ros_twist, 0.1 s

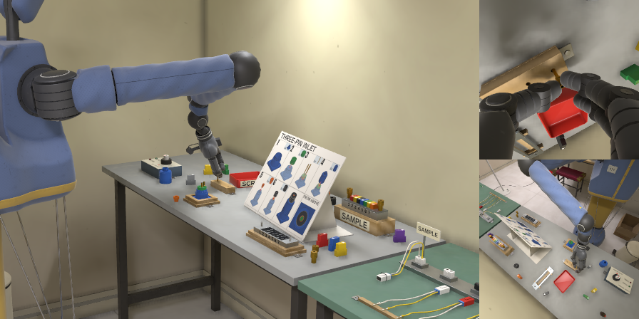R 861 -34 62, 47 10 -87, 52 77 37, 6, tips 0 -8 176, 15 10 175, -15 30 178. Camera -1012 -2245 859, 65 72 -25, 75 -66 1

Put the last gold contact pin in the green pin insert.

twist: {linear: {x: -0.039, y: -0.016, z: 0.123}, angular: {x: -0.15, y: 0.03, z: 0.21}}
gripper: {position: 0.000}
thumb: {thumb_x: 0.000, thumb_y: 0.000, thumb_z: 0.000}
index: {index_x: 0.000, index_y: 0.000, index_z: 0.000}
middle: {middle_x: 0.000, middle_y: 0.000, middle_z: 0.000}
